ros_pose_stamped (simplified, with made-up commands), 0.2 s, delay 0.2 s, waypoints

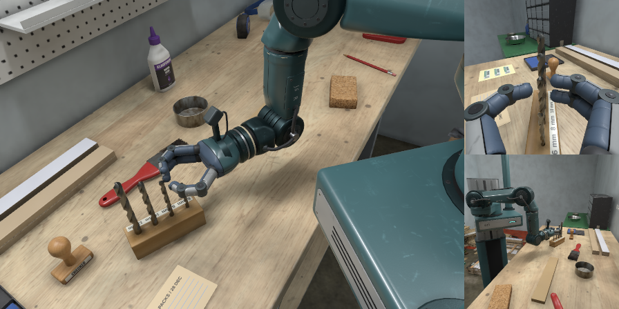R 275 373 117, -36 93 -1, 93 36 0, 18, tips 0 -17 108, 10 15 109, -10 15 109. Camera -100 314 494, 73 -10 -68, -20 -98 -8
pose: {position: {x: 0.2750, y: 0.3731, z: 0.1171}, orientation: {x: -0.402, y: -0.584, z: -0.397, w: 0.582}}
gripper: {position: 0.0176}
thumb: {thumb_x: 0.0000, thumb_y: -0.0166, thumb_z: 0.1082}
index: {index_x: 0.0097, index_y: 0.0153, index_z: 0.1091}
middle: {middle_x: -0.0097, middle_y: 0.0153, middle_z: 0.1090}

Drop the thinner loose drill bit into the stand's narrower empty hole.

pose: {position: {x: 0.2962, y: 0.3180, z: 0.1347}, orientation: {x: -0.402, y: -0.584, z: -0.396, w: 0.584}}
gripper: {position: 0.0319}
thumb: {thumb_x: 0.0000, thumb_y: -0.0234, thumb_z: 0.1082}
index: {index_x: 0.0097, index_y: 0.0226, index_z: 0.1090}
middle: {middle_x: -0.0097, middle_y: 0.0226, middle_z: 0.1090}
